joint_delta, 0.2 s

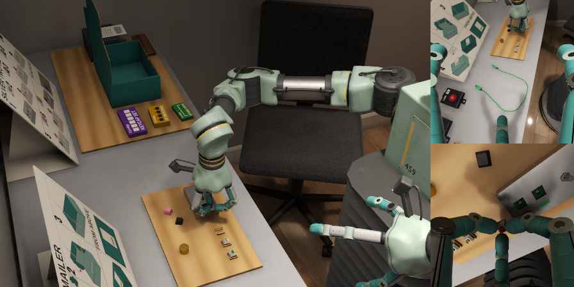R joints 79 42 -71 99 -142 128 -13, 512 -230 52, 0 0 -100, -92 -38 0, 12, tips 0 -15 133, 12 7 133, -12 7 133. L joints 74 50 -19 116 -108 110 -107, 440 185 343, 33 -76 -56, -82 -53 24, 142, tips 0 82 147, 71 -41 147, -71 -41 147. Torso joints 255. Base. Camera 887 660 1040, -31 -71 -63, -92 39 0

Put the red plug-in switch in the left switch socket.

R494508514495487515720488t500501500i496498497m504498497 L502500500499500501500500 T499 B500500500
